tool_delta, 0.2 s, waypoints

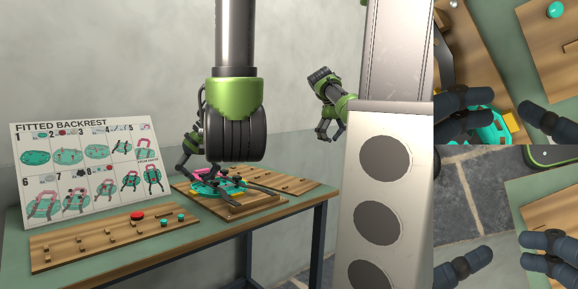R 428 188 1022, 0 100 0, -90 0 -44, 23, tips 0 -20 129, 12 20 131, -12 20 131. L -55 269 800, 1 100 1, -99 1 -11, 21, tips 0 20 130, 12 -19 130, -12 -18 130. Base. Camera 355, 0 19 98, 100 0 0

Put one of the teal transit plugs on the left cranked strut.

R500500500500500500499t500500500i500499500m500499500 L572540506498500459499t500500500i500500500m500500500 B500500500
